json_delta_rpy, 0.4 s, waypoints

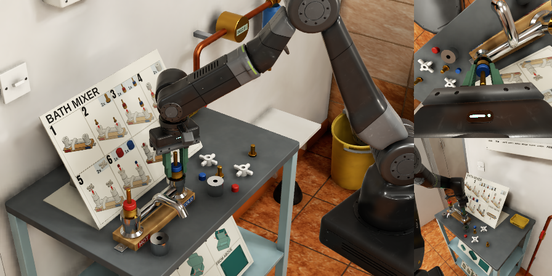R 463 330 97, 0 0 -100, 28 96 0, 30. Base. Camera -501 1161 1046, 59 -58 -56, -70 -72 0

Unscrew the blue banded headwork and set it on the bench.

{"arm": {"position": {"x": -2.8, "y": 0.0, "z": 2.0}, "rotation": {"roll": 0.0, "pitch": 0.1, "yaw": 52.0}, "grip": 0.00}, "base": {"forward": -0.4, "left": -0.2, "turn_left": 0.0}}
